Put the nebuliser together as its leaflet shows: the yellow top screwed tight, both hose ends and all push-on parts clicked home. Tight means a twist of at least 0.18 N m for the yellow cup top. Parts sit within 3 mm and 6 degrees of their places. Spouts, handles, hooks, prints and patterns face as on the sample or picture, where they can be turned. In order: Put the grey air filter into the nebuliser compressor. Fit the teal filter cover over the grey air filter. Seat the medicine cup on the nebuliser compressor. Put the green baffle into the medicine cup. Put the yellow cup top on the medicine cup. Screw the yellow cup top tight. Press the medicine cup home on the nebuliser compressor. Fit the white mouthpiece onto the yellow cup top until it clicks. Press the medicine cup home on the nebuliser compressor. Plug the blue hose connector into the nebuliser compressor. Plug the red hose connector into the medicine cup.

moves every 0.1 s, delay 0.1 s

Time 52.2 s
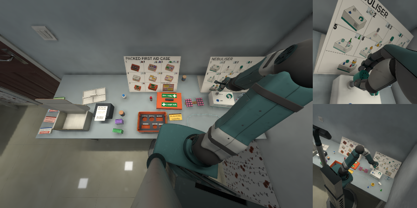C567 R621667352501600503559497581021t515528624i524562625m507567625e578540287

R502509499t502523492i499493497m499486494
hold
hold
hold
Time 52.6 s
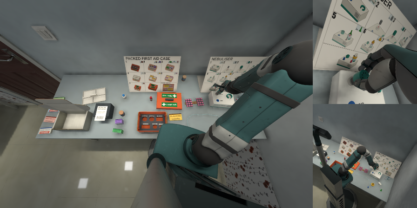C567 R623672351502600502560497580022t516528624i524562625m506567625e581543290

R500501500
R500502500
R499502501500499499500
R499503501501498498500
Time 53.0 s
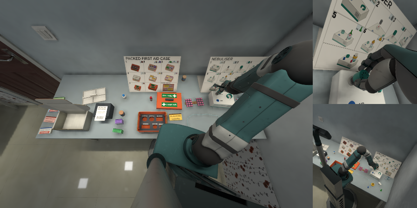C567 R623672351502600502559497580022t516528624i524562625m506567625e582543290

R499503501
R499503501500499499500
R499504501t500522493i498492498
R499505500
